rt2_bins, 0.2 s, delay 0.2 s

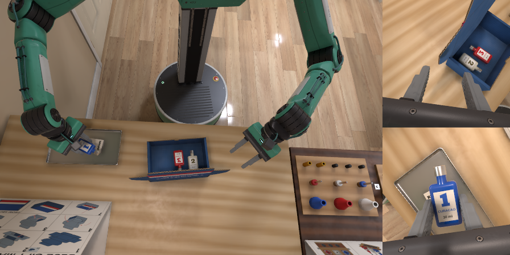R 577 -513 990, 11 18 -98, 84 -55 -1, 39. L 696 13 1077, 30 -57 -77, -88 -47 1, 50. Base. Camera 821 -217 1791, -32 11 -94, 13 99 7

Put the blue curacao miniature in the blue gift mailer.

0 132 152 130 127 129 83 188 128 128 128 128 128 128 138 128 128 128
